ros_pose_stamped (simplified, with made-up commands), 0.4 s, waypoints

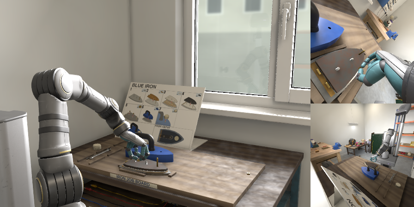R 440 -26 61, 0 0 -100, 11 -99 0, 0, tips 15 32 90, 15 51 92, 6 38 53. Base. Camera -578 -574 498, 89 42 -19, 42 -91 -1
pose: {position: {x: 0.4397, y: -0.0260, z: 0.0607}, orientation: {x: -0.999, y: -0.054, z: 0.001, w: 0.002}}
gripper: {position: 0.0000}
thumb: {thumb_x: 0.0151, thumb_y: 0.0324, thumb_z: 0.0900}
index: {index_x: 0.0151, index_y: 0.0507, index_z: 0.0916}
middle: {middle_x: 0.0057, middle_y: 0.0377, middle_z: 0.0533}
base: {forward: 0.0000, left: 0.0000, turn_left: 0.000}

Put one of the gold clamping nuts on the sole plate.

pose: {position: {x: 0.4432, y: -0.0236, z: 0.0691}, orientation: {x: -0.993, y: -0.121, z: 0.001, w: 0.001}}
thumb: {thumb_x: 0.0160, thumb_y: 0.0384, thumb_z: 0.0868}
index: {index_x: 0.0161, index_y: 0.0449, index_z: 0.0890}
middle: {middle_x: 0.0057, middle_y: 0.0377, middle_z: 0.0532}
base: {forward: 0.0001, left: -0.0001, turn_left: 0.000}
